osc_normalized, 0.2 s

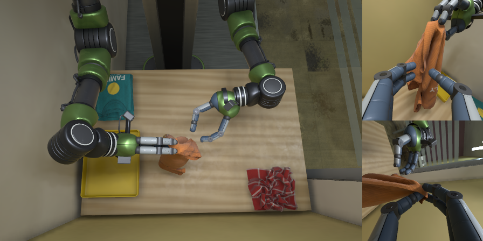R 596 5 495, 3 97 -24, 9 24 97, 0, tips 0 -5 141, 12 8 145, -12 9 145. L 545 88 414, 68 -68 -27, -69 -72 8, 25, tips 0 21 145, 12 -21 147, -12 -22 146. Base. Camera 662 23 1093, -22 2 -97, 2 100 1

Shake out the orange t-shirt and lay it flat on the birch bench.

[0.000, 0.000, 0.000, 0.000, 0.000, 0.000, 1.00, 0.000, 0.000, 0.000, 0.000, 0.000, 0.000, 0.000, 0.000, 0.000, 0.000, 0.000, 0.000, 0.000, 0.000, 0.000, 0.59, 0.000, 0.000, 0.000, 0.000, 0.000, 0.000, 0.000, 0.000, 0.000, 0.000, 0.000, 0.000]
